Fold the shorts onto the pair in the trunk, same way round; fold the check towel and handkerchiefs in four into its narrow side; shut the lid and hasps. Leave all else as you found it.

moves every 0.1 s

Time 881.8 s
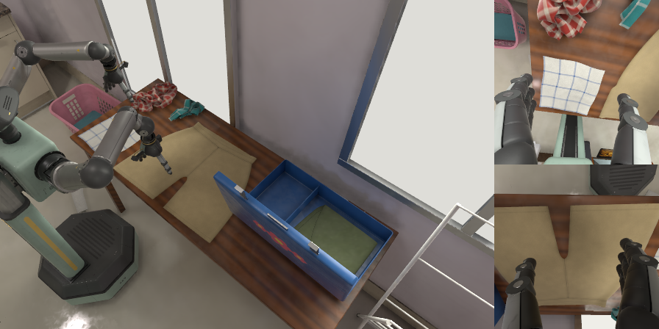C553 R401819491500600501419500558126t500425645i523574647m500574647r477574647e379739420 L345808589499600500582501442126t500576645i523426647m500426647r477426647e272737572

R499499500 L498499500
hold
R498499499
R498500498501501501500
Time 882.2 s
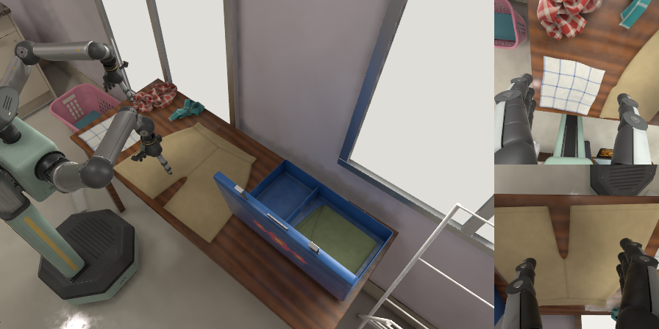C553 R401819491500600501419499558126t500425645i523574647m500574647r477574647e379739420 L345808589499600500582501442126t500576645i523426647m500426647r477426647e272737572

R499501498503503501500
R499502498504503502500
R498503498504503503500
R497505498504504503500e503511489
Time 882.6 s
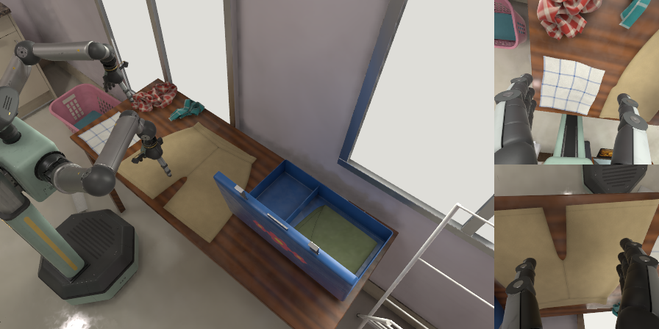C553 R401820491496600507422492562126t500425645i523574647m500574647r477574647e381743415 L345808589499600500582501442126t500576645i523426647m500426647r477426647e272737572

R497506498505505504500e502514487
R496506500506505505500e505519486
R495507501507505505500e506523485
R493509503508505506500e506525485
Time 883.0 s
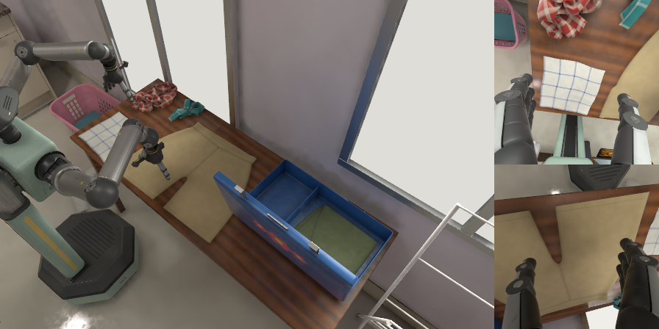C553 R400824491489598518428480566126t500425645i523574647m500574647r477574647e382751409 L345808589499600500582501442126t500576645i523426647m500426647r477426647e272737572

R491510506508504507500e508528487 L499500499
R489510510508504508500e510532490
R487510513509503509500e510534492
R484510517509502509500e512536495
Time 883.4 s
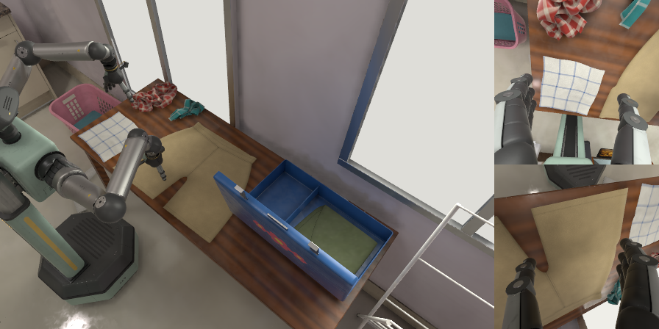C553 R395829496478592531435462566126t500425645i523574647m500574647r477574647e386765404 L345808589499600500582501442126t500576645i523426647m500426647r477426647e272738572

R482509520508501509500e514537500
R478508524508500510500e515538505
R475506527508499510500e516540511
R472503530508497509500e517537515 L498499500
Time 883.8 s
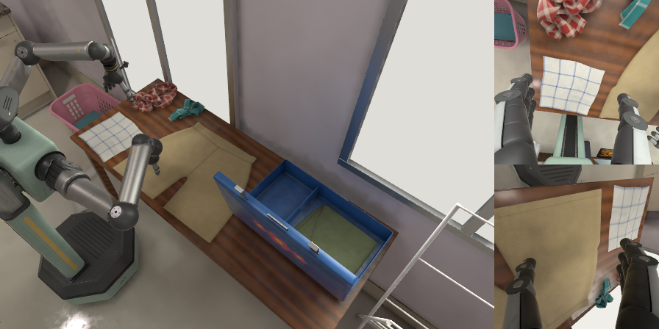C553 R385832508465584542442446560126t500425645i523574647m500574647r477574647e392782405 L345808589499600500582501442126t500576645i523426647m500426647r477426647e272738572

R468500533508495509500e517533521
R464498534507493509500e517532527
R461496534505492508500e518527533
R459492533504491506500e518521539
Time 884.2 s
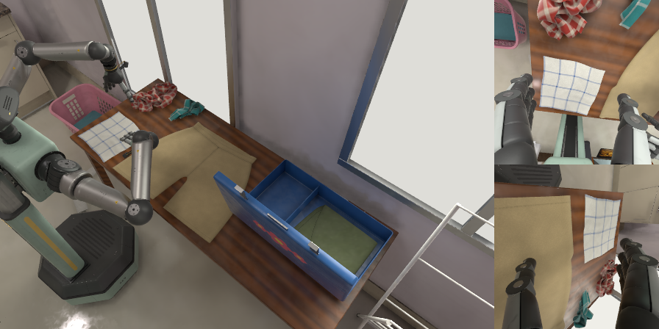C553 R369831523450575544443433548126t500425645i523574647m500574647r477574647e400795417 L345808589499600500582501442126t500576645i523426647m500426647r477426647e272737572

R457490531504490505500e517515541
R454490528503489504500e515510544
R453489525502488502500e513502547
R452489521501488500500e510496548
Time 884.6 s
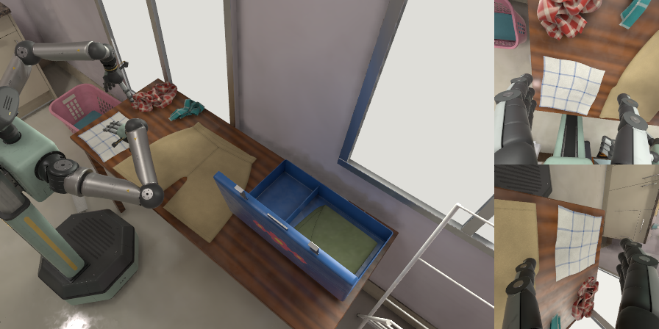C553 R349827535439571536439429536126t500425645i523574647m500574647r477574647e407800437 L345808589499600500582501442126t500576645i523426647m500426647r477426647e272737572

R452490516500488498500e508491549
R454493512499488496500e504486549
R457495508498488494500e501478548
R460497504498489493500e498474544
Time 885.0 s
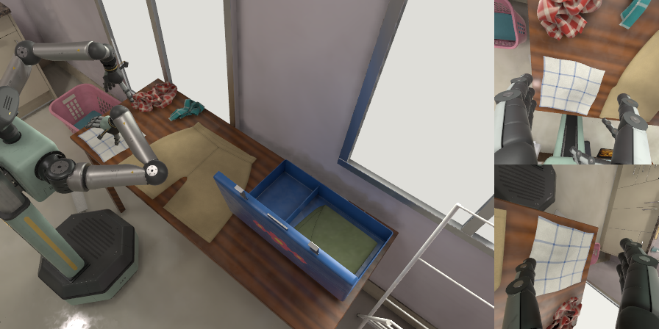C553 R330824540439576523428435525126t500425645i523574647m500574647r477574647e409793459 L345808589499600500582501442126t500576645i523426647m500426647r477426647e272737572

R463499501497490491500e494470543 Le502501500
R468502499497491489500e491466540
R474505496496492488500e487464536
R479506495496493488500e486464531
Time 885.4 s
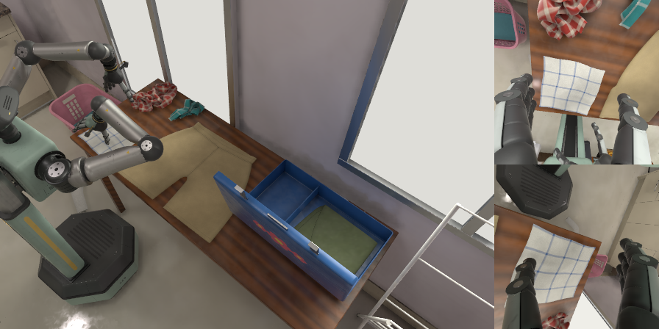C553 R317826539451586511416450518126t500425645i523574647m500574647r477574647e405778477 L345808589499600500582501442126t500576645i523426647m500426647r477426647e272737572

R483508494497494487500e483465528
R488510494497495487500e480465525
R493510494497497487500e480466520
R497509494498498487500e479467516
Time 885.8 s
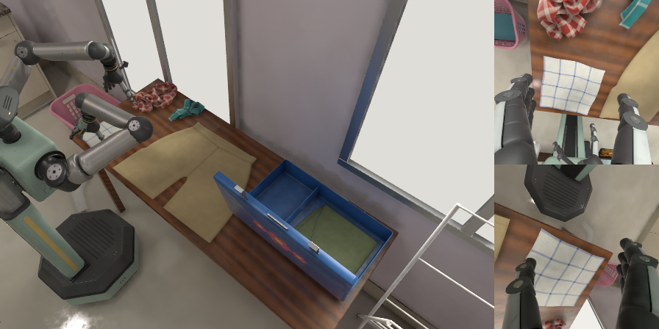C553 R313831536469595504406468515126t500425645i523574647m500574647r477574647e397762487 L345808589499600500582501442126t500576645i523426647m500426647r477426647e272737572

R499508495498498487500e478470515
R502508495498499488500e478473513
R504507496499499489500e479476510
R505506496499499489500e481478508
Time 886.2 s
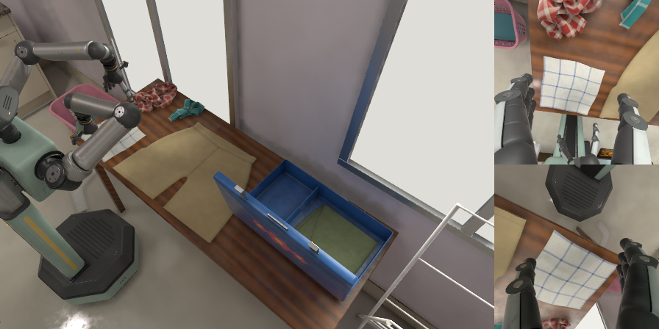C553 R315835535486599501402486513126t500425645i523574647m500574647r477574647e387749493 L345808589499600500582501442126t500576645i523426647m500426647r477426647e272737572

R506505496499500491500e483482506
R506503497499501492500e485485505
R505502498500501493500e487487504
R504502499500501495500e490491502
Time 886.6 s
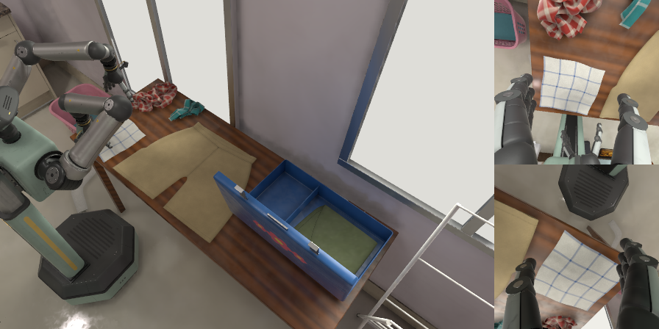C553 R318837534497600500401497515126t500425645i523574647m500574647r477574647e380742495 L345808589499600500582501442126t500576645i523426647m500426647r477426647e272737572

R503501499500500497500e494494501
R501500499500500498500
hold
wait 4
R498499499
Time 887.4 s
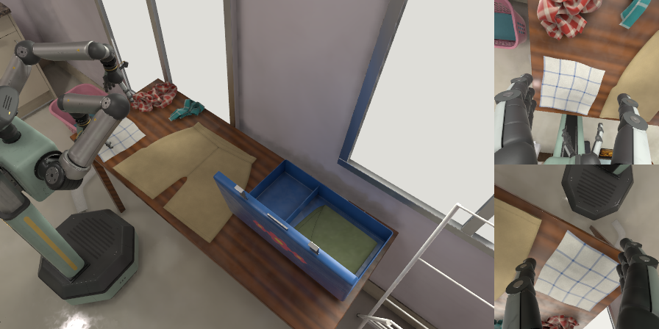C553 R319837533500600500401500515126t500425645i523574647m500574647r477574647e378740495 L345808589499600500582501442126t500576645i523426647m500426647r477426647e272737572

hold
R499499499
hold
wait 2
B501496497
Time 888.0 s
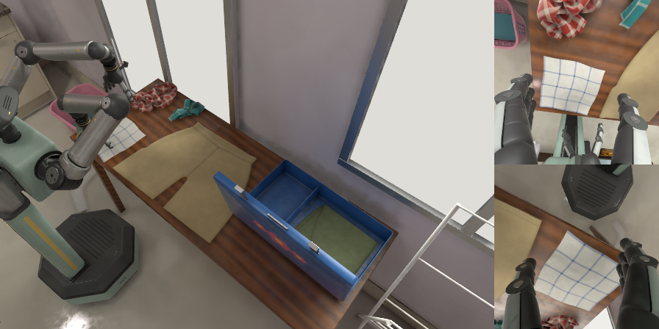C553 R319837533500600500401500515126t500425645i523574647m500574647r477574647e378740495 L345808589499600500582501442126t500576645i523426647m500426647r477426647e272737572

B504489493
B507480488
B509472482
B511465477
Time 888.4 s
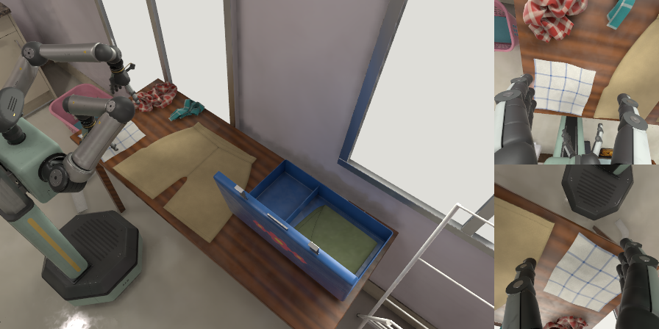C553 R328837529500600500402500518126t500425645i523574647m500574647r477574647e387740489 L356808584499600500580500440126t500576645i523426647m500426647r477426647e284737569

B513458473
B515452469
B517447466
B518443463
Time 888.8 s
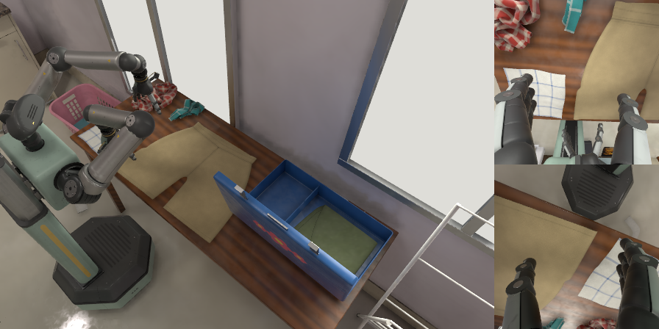C553 R350837518500600500403500526126t500425645i523574647m500574647r477574647e408740470 L382808570499600500575500433126t500576645i523426647m500426647r477426647e313737560

B518439461
B519436459
B520433457
B520434457
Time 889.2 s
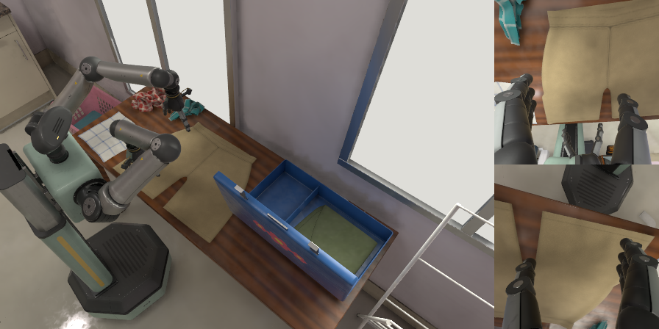C553 R386837494500600500408500539126t500425645i523574647m500574647r477574647e434740442 L425808541499600500565501424126t500576645i523426647m500426647r477426647e351737543

B520434457
B520435458
B519439461
B518442463
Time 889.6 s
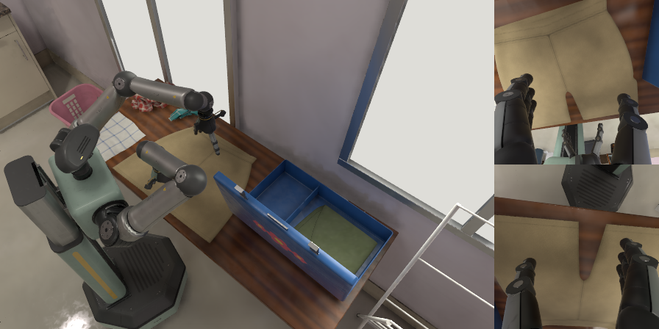C553 R415837467500600500414500551126t500425645i523574647m500574647r477574647e456740410 L461808510499600500554501416126t500576645i523426647m500426647r477426647e387737521

B516445465
B515451468
B514457472
B512463476
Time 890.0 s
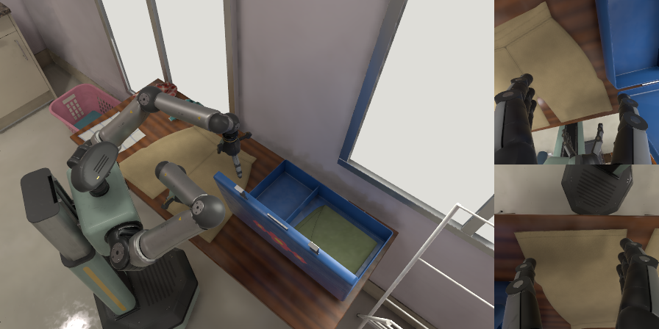C553 R436837444500600500419500559126t500425645i523574647m500574647r477574647e471740384 L485808482499600501546501411126t500576645i523426647m500426647r477426647e412737501

B509471481
B507479486
B505486491
hold
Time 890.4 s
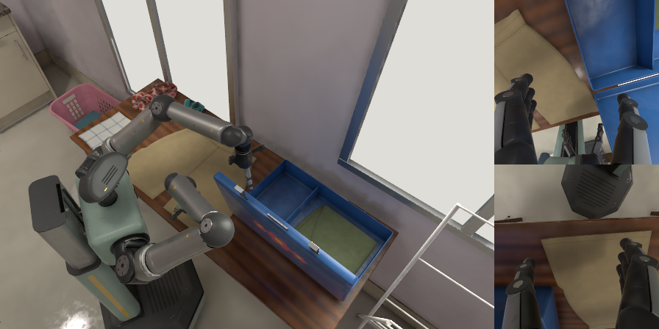C553 R444837434500600500422500563126t500425645i523574647m500574647r477574647e476740371 L495808469499600501542501409126t500576645i523426647m500426647r477426647e423737491

hold
hold
hold
hold
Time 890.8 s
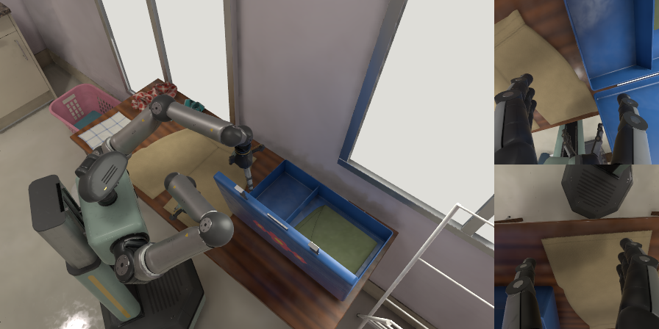C553 R444837434500600500422500563126t500425645i523574647m500574647r477574647e476740371 L495808469499600500541501409126t500576645i523426647m500426647r477426647e424737490

hold
hold
hold
R499500500t500501500i500499500m500499500r500499500 L498499504t500498500i500502500m500502500r500502500
